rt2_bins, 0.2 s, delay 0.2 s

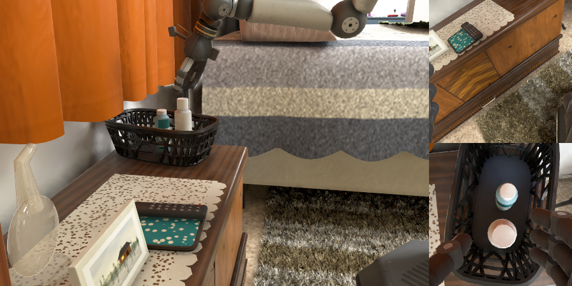R 465 -645 221, 25 -37 -89, -75 -66 6, 60, tips 0 -39 145, 23 38 146, 0 39 147, -23 38 146. L 364 62 254, 34 -77 -55, -92 -17 -35, 126, tips 0 76 145, 23 -74 147, 0 -74 147, -23 -74 147. Camera 1036 353 414, -54 -79 -31, -83 56 0

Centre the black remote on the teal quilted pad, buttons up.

0 128 128 128 128 128 128 103 128 119 130 128 141 130 128 136 130 128 141 129 128 128 128 128 128 128 0 128 128 128 128 128 128 128 128 128 128 128 128
